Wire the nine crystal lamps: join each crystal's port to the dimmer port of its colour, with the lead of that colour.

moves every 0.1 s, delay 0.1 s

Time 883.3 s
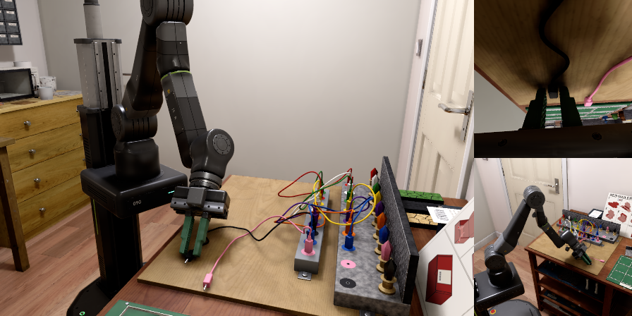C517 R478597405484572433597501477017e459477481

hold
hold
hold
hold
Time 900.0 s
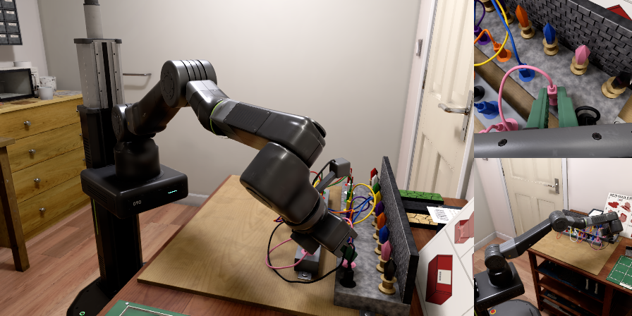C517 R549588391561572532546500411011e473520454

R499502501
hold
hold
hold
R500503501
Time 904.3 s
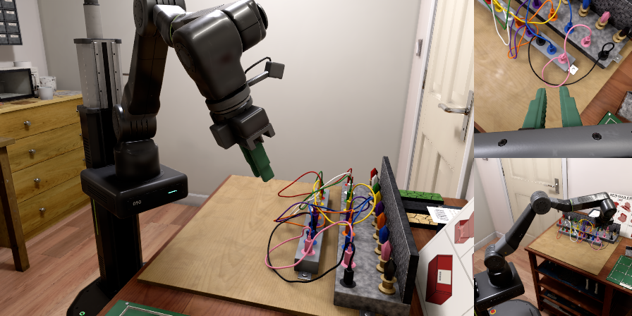C517 R512553397539590520547500411017e456483471

hold
hold
hold
hold
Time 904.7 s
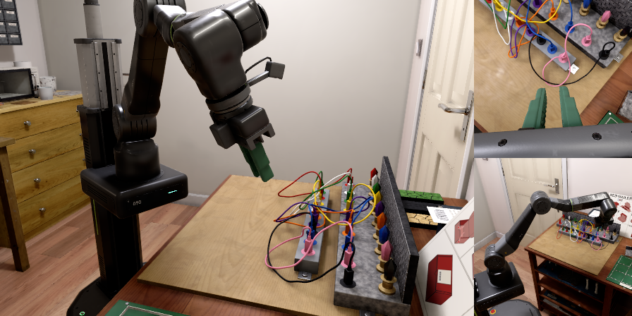C517 R512553397538590520547500412017e456483471

hold
hold
hold
hold
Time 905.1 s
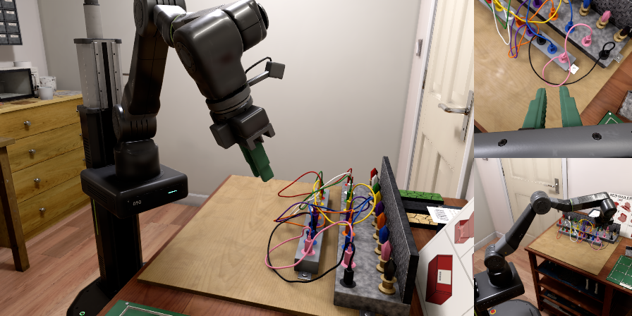C517 R512553397538590520547500412017e456483471

hold
hold
hold
hold
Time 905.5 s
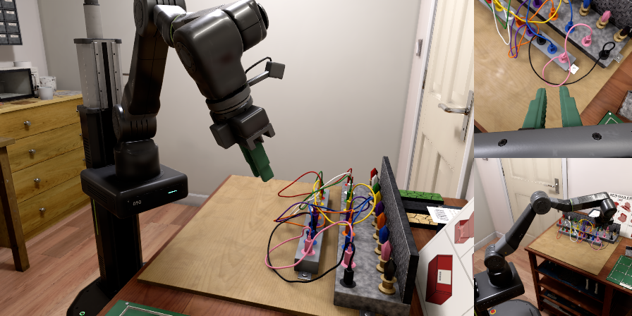C517 R512553397538590520547500412017e456483471

done
